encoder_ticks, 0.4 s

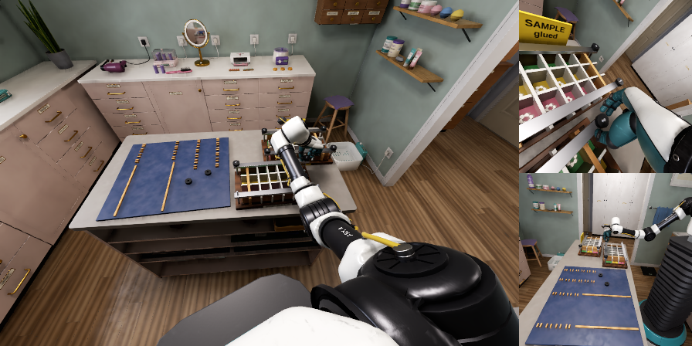R joints 33 19 69 -21 -92 71, 519 -491 102, 0 -3 -100, 11 -99 3, 34, tips 15 22 124, 24 71 125, 6 71 125, -10 40 66, -21 39 60. Torso joints 433. Base. Head -26 48. Camera 64 -39 674, 60 -29 -75, -44 -90 0
2428,2263,2831,1805,1000,2860,34,15,22,124,24,71,125,6,71,125,-10,40,66,-21,39,60,433,0,0,2048,1753,2594

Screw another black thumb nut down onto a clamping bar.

2381,2285,2902,1860,1047,2761,8,15,30,124,24,65,126,6,68,125,-10,40,66,-21,39,60,433,0,0,2048,1754,2594
